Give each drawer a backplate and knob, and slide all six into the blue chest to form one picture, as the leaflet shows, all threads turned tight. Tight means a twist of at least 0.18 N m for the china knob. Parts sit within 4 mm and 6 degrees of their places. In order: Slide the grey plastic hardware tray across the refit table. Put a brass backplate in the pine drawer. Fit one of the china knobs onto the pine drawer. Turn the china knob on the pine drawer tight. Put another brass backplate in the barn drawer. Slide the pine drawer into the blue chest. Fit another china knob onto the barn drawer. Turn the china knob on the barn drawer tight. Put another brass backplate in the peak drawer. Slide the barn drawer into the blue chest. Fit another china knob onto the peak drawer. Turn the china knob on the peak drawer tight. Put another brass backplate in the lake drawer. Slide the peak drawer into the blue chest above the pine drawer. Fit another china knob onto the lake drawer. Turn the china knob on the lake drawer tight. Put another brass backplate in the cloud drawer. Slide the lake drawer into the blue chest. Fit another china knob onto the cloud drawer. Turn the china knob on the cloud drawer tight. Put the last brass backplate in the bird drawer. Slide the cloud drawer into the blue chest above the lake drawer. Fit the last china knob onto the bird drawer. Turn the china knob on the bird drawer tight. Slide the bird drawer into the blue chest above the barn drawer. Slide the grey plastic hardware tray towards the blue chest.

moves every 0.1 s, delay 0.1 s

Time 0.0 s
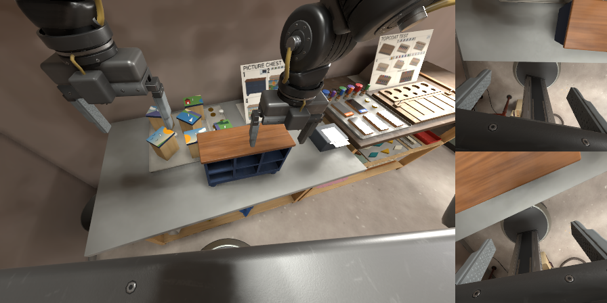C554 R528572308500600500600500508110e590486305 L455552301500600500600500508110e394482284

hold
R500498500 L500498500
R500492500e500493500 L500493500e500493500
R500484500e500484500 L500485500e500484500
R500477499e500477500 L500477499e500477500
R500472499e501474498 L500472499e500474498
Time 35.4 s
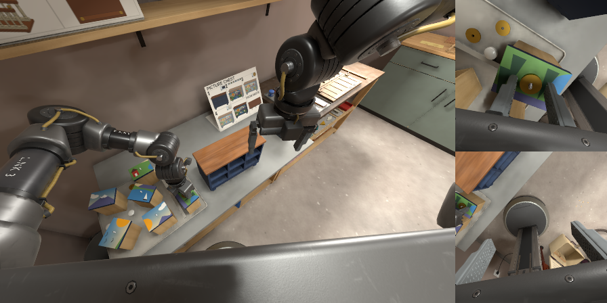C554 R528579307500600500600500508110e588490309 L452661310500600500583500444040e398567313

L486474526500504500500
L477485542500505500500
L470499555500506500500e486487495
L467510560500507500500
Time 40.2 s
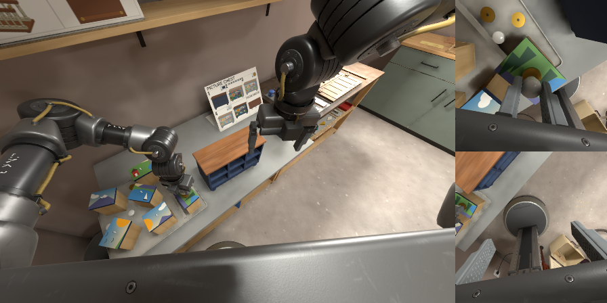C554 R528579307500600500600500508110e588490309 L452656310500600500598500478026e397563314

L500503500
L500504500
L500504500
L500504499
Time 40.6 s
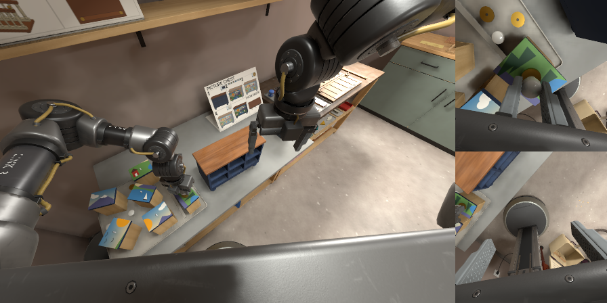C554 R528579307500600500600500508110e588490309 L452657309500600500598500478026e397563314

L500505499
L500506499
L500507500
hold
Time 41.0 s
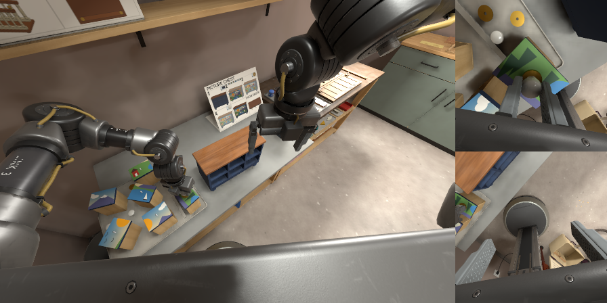C554 R528579307500600500600500508110e588490309 L452660309500600500598500478026e397565313

hold
hold
hold
L500503500500510499500
L500503500500523499500
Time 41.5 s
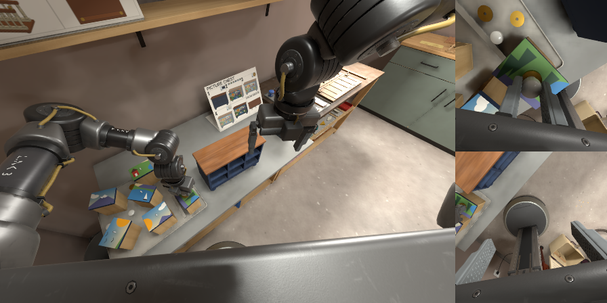C554 R528579308500600500600500508110e588490310 L452660310499600500598501478026e397565314

L499504500500539499500
L499504500499551500500e502495502
L499504500499559500500e504493503
L499504500500562500500e505493503
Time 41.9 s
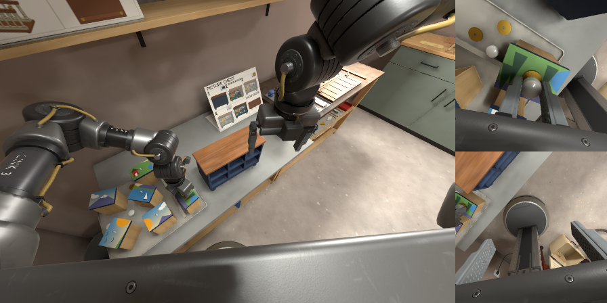C554 R528579308500600500600500508110e588490310 L452660310500600501578500437026e397564314

L500504500500563500500
L500504500500563500500
L499504500500563500500
L499504500500563500500e504495502
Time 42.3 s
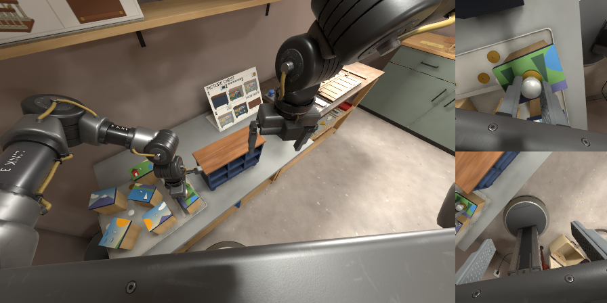C554 R528579308500600500600500508110e588490309 L452659310500600500506500400026e399561315

L500504500500562500500e506493503
L500504500500562500500
L500504500500563500500
L500504500500563500500
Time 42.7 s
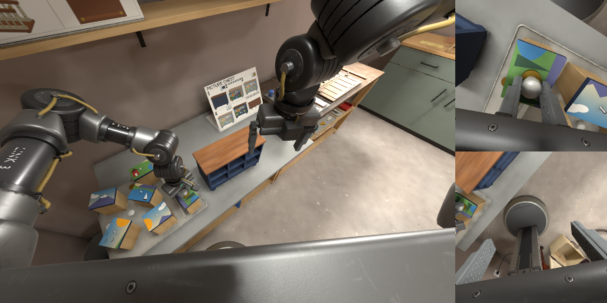C554 R528579308500600500600500508110e588490310 L452660310500600500430500428026e400558316

L500504500500563500500e506494503
L500504500500563500500
L500504500500563500500
L500504500500562500500
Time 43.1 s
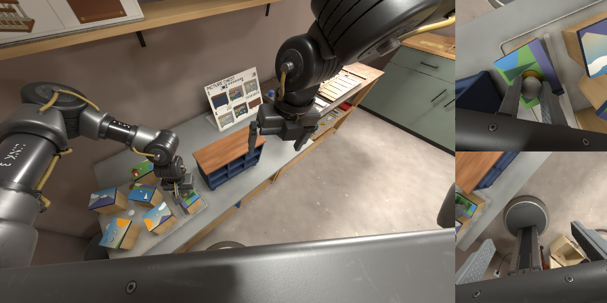C554 R528579308500600500600500508110e588490310 L452660310500600500400500505026e402555317

L500504500500562500500e500503500
L500504500500562500500e499504500
L500504500500563500500
L500504500500564500500
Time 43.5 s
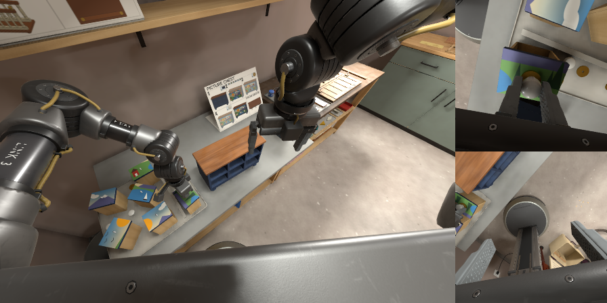C554 R528579308500600500600500508110e588490310 L452660310500600500435500576026e403555317

L500504500500563500500e498506499
L499504500500562500500
L499504500500562499500
L499504500500562500500
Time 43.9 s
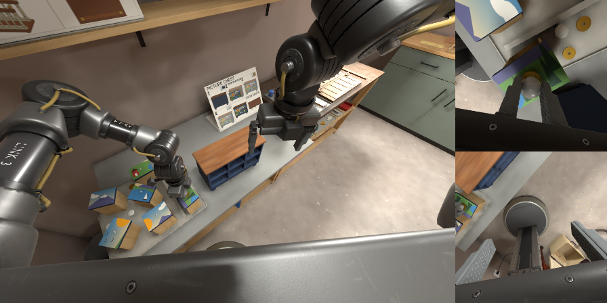C554 R528579308500600500600500508110e588490309 L452660310500600500514500599026e403555317

L499504500500562500500
L499504500500560500500
L499504500500550500500e504496502
L499503500500536500500e506495502
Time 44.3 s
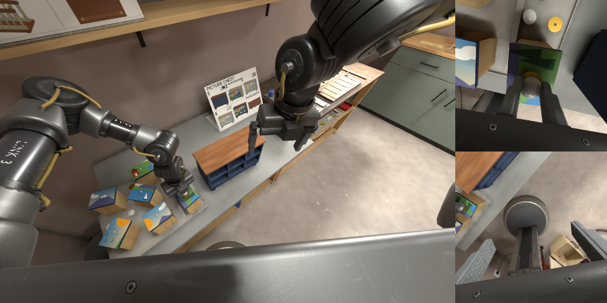C554 R528579308500600500600500508110e588490310 L452660310500600500582500557026e404553318

L499503500500520500500
hold
hold
hold
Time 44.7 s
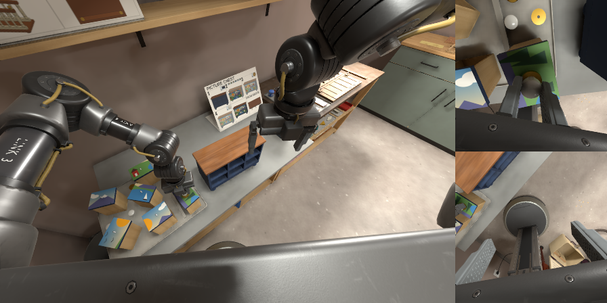C554 R528579308500600500600500508110e588490309 L452660310500600500596500527026e406551318

R500493501500504500460 L499502500
R502486503500510500460 L499499500
R508483511500521500460 L499493500500496500500
R515488518500533500460 L500484500500489500500
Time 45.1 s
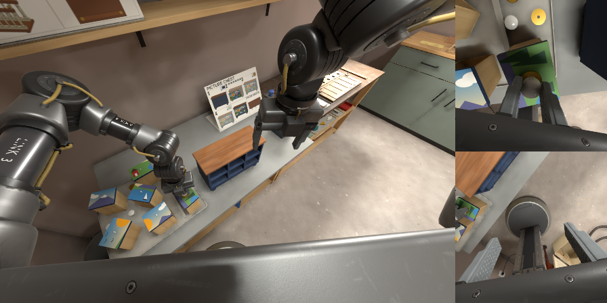C554 R529576308500600500600500499085e589489308 L452660309500600500596500528026e406551318

R518505521500545500462 L504469501500473500500
R516523517500553500500e510516509 L508459502500458500500
R510535510500558500500e502520515 L510454503500446500500
R503538504500561500500e497521517 L509454503500440500500
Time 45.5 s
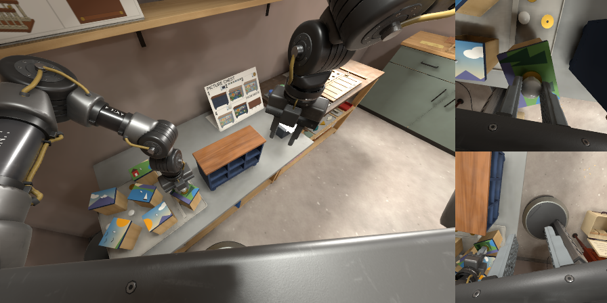C554 R535579315500600500581500441040e594492308 L453647310500600500577500564026e405543318

R498537498500562500500e492522518 L508457503500437500500
R496536495500561500500e490522518 L508461503500437500500
R495536493501561500500e488523518 L509464504500437500500
R495538493501562500500e486524519 L509465504500437500500
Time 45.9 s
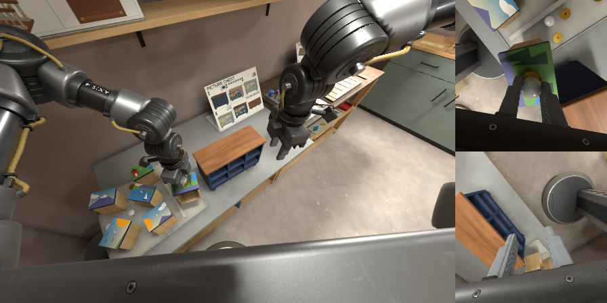C554 R535594315500600500512500401040e593500315 L457631311500600500504500600026e406531317

R495540494500562500500e486526519 L509466504500437500500
R495541494500561500500e484529519 L509467505500437500500
R496544494500557500500e485533518 L509469506500437500500
R497543495501551500500e488534517 L509469507500437500500
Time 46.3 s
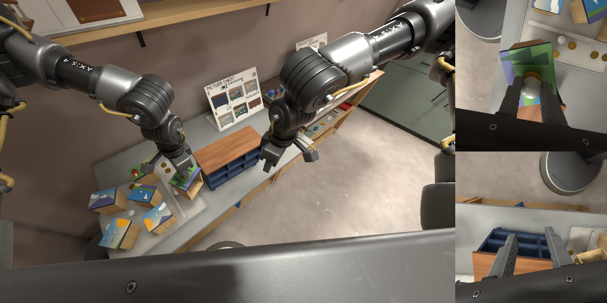C554 R533610312501600500435500424040e586510322 L460618313500600500428500569026e406520314

R498536498501535501500e491529512 L510470507500436500500
R499525499500519501500e494521507 L511470508500436500500
R500513499500508500500e498511504 L512471509500437500500
L512472510500438500500
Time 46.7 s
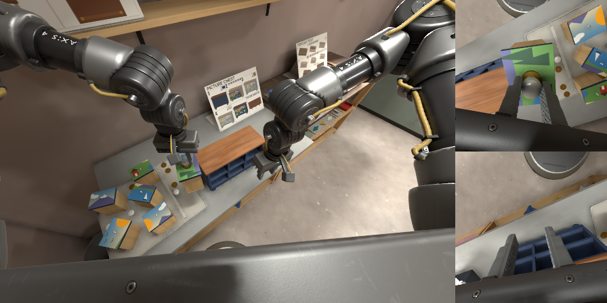C554 R532622312500600500409500458040e582522327 L464606316501600500401500490026e408513312

L513474512500437500500e511485496
R500499500 L514475514500436500500
L516477517500437500500e517486498
L518480521499438500500e521485497
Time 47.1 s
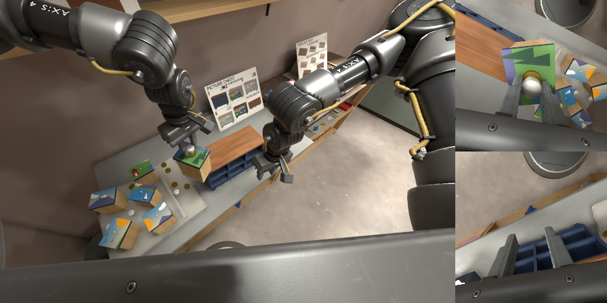C554 R532623312500600500409500459040e582523328 L470596321501600500442500419026e412507310

L520485525500437500500e524490500
L521491527500437500500e525498503
L521498528500437500500e528500504
L521505531500437500500e530508507
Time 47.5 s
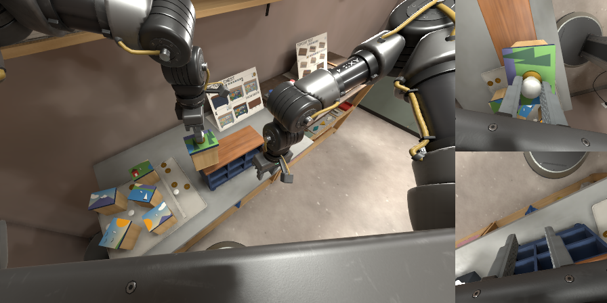C554 R532623312500600500409500459040e582523328 L477591331500600500523500403026e420503310

L522512533500438500500e530518511
L522518533500439500500e531522512
L519523530500447500500e529521510
L515524524501456500500e523521508
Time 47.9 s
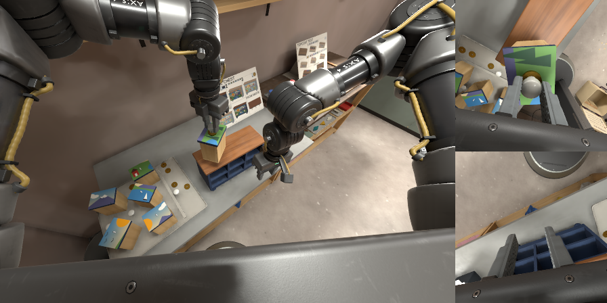C554 R532623312500600500409500459040e582523327 L486596344500600499588499452026e432509314

L509521515501470500500
L503516506501481500500
L500512501500491500500
L500509500500498500500
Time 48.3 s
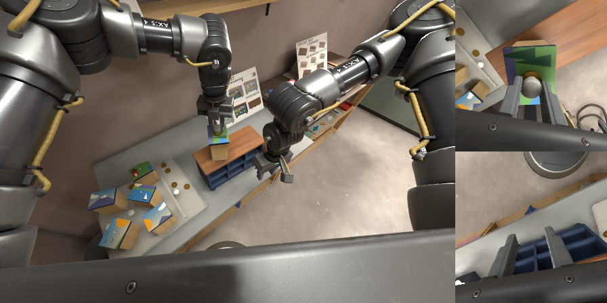C554 R532623312500600500409500459040e582523327 L489604349500600500599500488026e439516317

L500505500500510500500
L500504500500522500500
L500504500500539500500
L500504500500552500500
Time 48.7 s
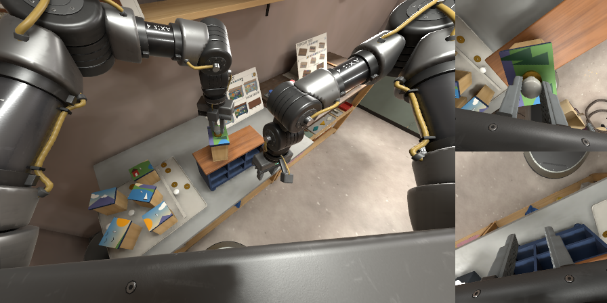C554 R532623312500600500409500459040e582523328 L489605350500600500596500471026e439517318

L500504500500561500500
L500504500500562500500
L500504500500563500500e507488495
L500504500500563500500e508487494
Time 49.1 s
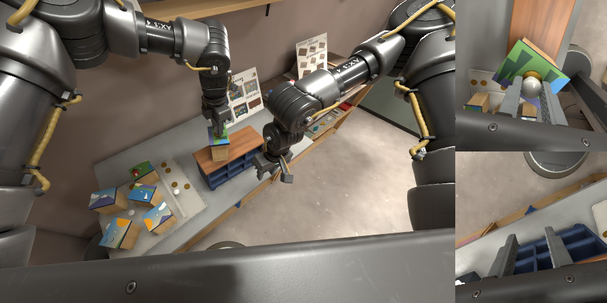C554 R532623312500600500409500459040e582523328 L489605350500600500547500412026e441513316

L500504500500564500500e509486493
L500504500500564500500e509489494
L500504500500564500500e505495497
L500504500500563500500e501501500
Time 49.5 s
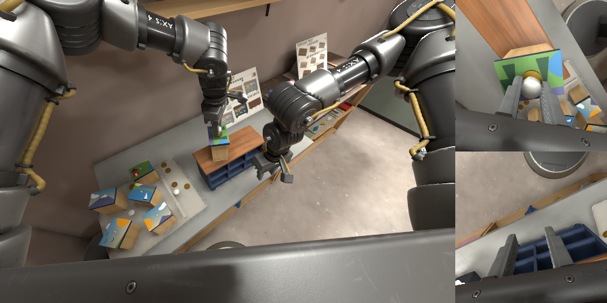C554 R532623312500600500409500459040e582523328 L489605350501600500466500406026e444508313

L500504500501564500500e501500500
L500504500501563500500e500502501
L500504500501564500500e500502501
L500504500500563500500e499503502
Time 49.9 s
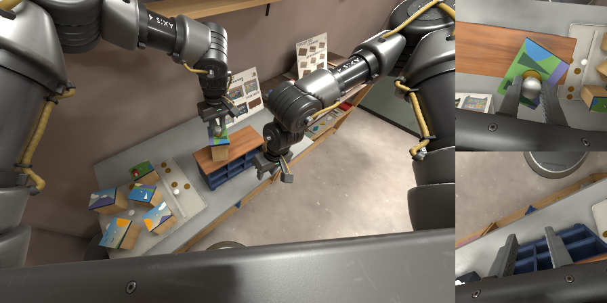C554 R532623312500600500409500459040e582523328 L489605349500600500408500462026e444507313

L500504500500563500500e500502501
L500504500500563500500e500502501
L500504500500564500500e500502501
L500504500500563500500e499503502
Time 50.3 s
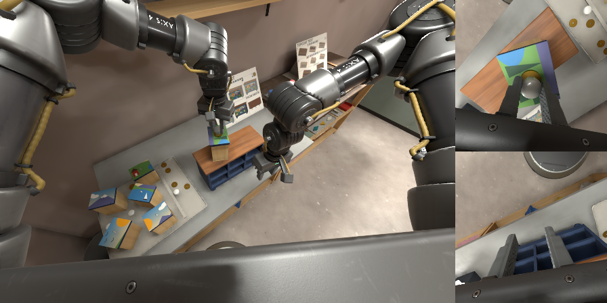C554 R532623312500600500409500459040e582523328 L489605349500600500410500543026e444507313

L500504500500564500500e500502501
L500504500500563500500e501501500
L500504500500564500500e500502501
L500504500500563500500e499504502
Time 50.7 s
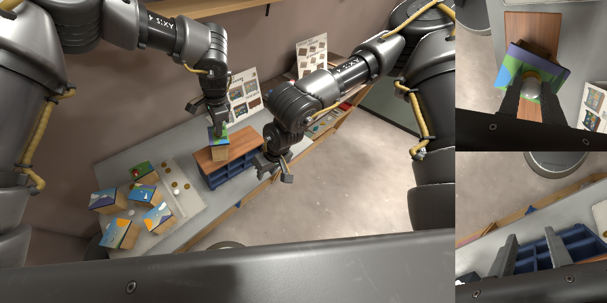C554 R532623312500600500409500459040e582523328 L489605349500600500471500596026e444507313

L500504500500564500500e500502501
L500504500500563500500e501501500
L500504500500564500500e503497498
L500504500500560500500
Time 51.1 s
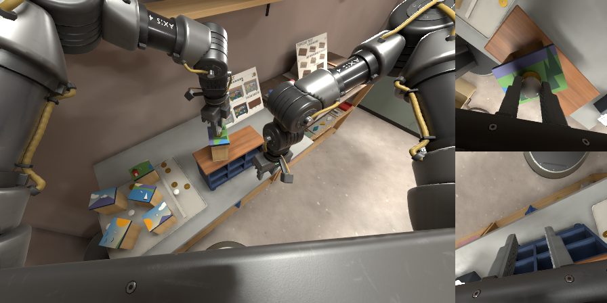C554 R532623312500600500409500459040e582523328 L489605349500600500552500585026e444507313

L500504500500550500500
L500504500500536500500
L500504500500521500500
hold
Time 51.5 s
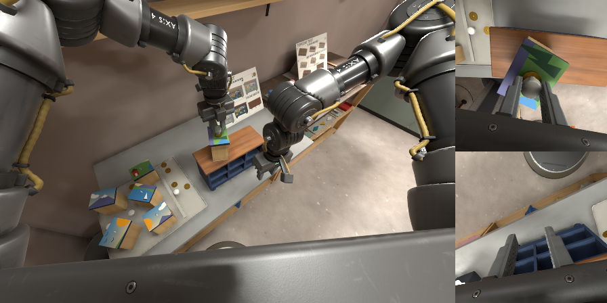C554 R532623312500600500409500459040e582523328 L489605350500600500591500541026e447504311

hold
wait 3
R500500502
hold
hold
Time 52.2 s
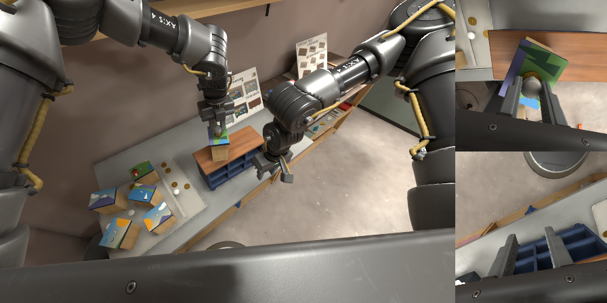C554 R532623312500600500409500459040e582523328 L489605349500600500593500538026e447504311

hold
L500503500500501500517
L500501500
hold
L500499500
L500492499500499499500
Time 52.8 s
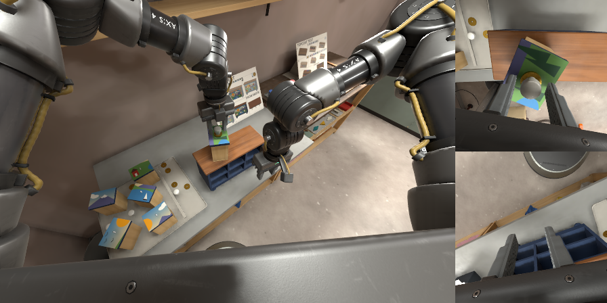C554 R532623312500600500409500459040e582523327 L489606349500600500593500537043e447504311

L498485499500498500500
L491477497500495500500
R500499499500499500500 L482476496500491500500
R499494500500497500500 L466487492500486500500
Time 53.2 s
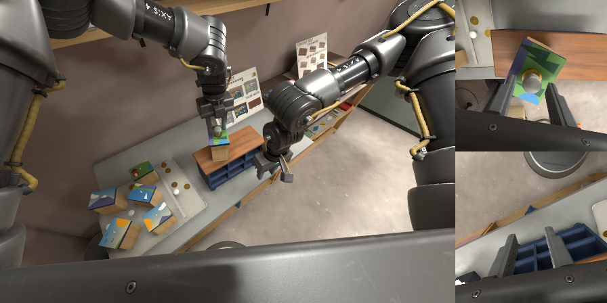C554 R532623312500600500409500459040e582523328 L488601349500600500592500540043e446501309

R497486501500494500500 L453505489500482500500
R492472506500483500500 L447524488500478500500
R486461511500471500500 L448538488499475500500e447527512
R479456519500457500500 L453547489499472500500e446543516
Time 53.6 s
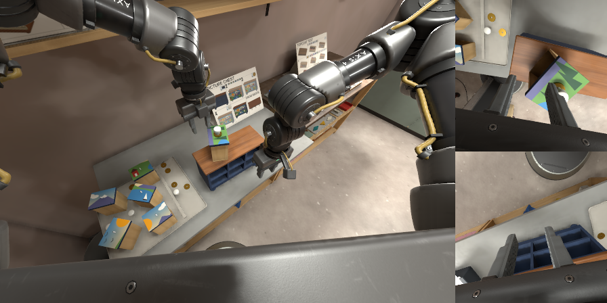C554 R531618313500600500414500450040e582518326 L472601345500600500580500560043e430498309

R473457524500448500500 L457551490500471500500e450549514
R469461527500443500500 L460554491500469500500e456549510
R468466528500441500500 L462556491500468500500e460553507
R467472528500441500500 L465557491500467500500e464553504
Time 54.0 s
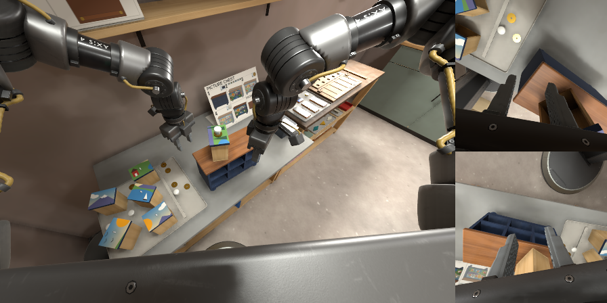C554 R521601321500600500461500408040e578506322 L455620341501600500551500586043e411516314

R467477529500442500500 L467557491500468501500
R465480531501441500500e462484493 L468559492500468501500
R463485532501441500500e457486492 L471559493500469500500e474555495
R459491535500442500500e451492493 L473560493500470500500e476557492
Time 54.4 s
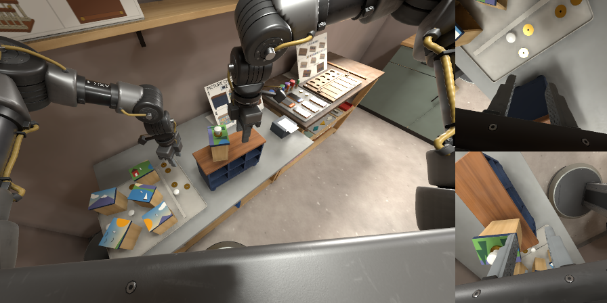C554 R508591333500600500538500408040e566499320 L442643338500600500509500600043e399536315

R457499537500444500500e447500495 L474562493500471500500
R463512532501452500500 L477562495501474500500
R473524524501463500500 L480562495501477500500e490555487
R487526513500477501500 L486558496501481500500e495553487
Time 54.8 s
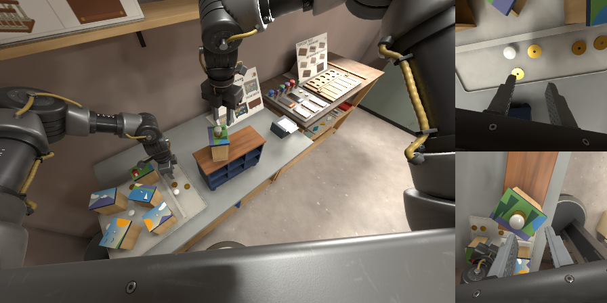C554 R493590346500600500591500458040e546499318 L432667335500600499470501595043e392558312

R496521505500488501500 L491553497500485500500
R501511501 L496539499501490500500
L499526499
L500512500501498500500
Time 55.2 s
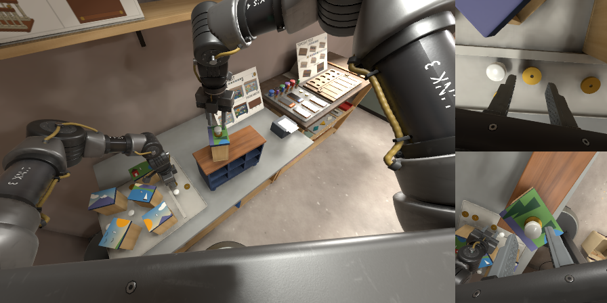C554 R489598349500600500598500478040e540504319 L427688334500600499450501587043e392575307

hold
L501500500500500500500
hold
hold
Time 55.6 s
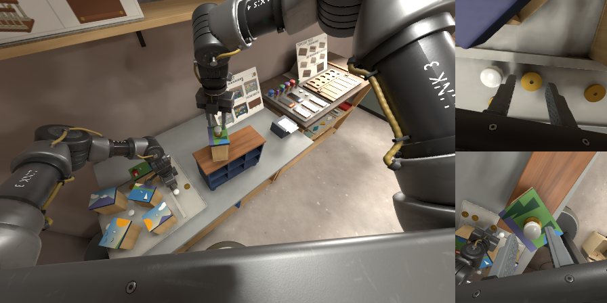C554 R489598349500600500598500478040e540504319 L427691334500600500449500586043e393578307

hold
R500500499
hold
R500500499
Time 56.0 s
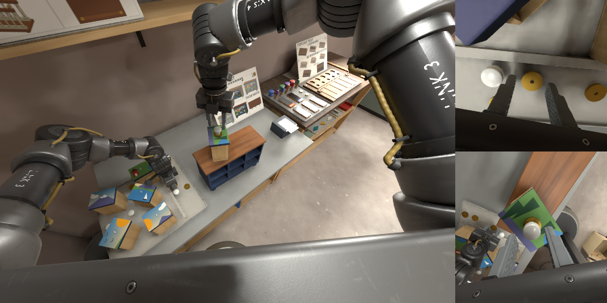C554 R489598349500600500598500478040e540504319 L427691334500600500449500586043e392578307

hold
hold
R501508499500499500500 L500505500
R501516498 L499510501
R501519498 L499511500
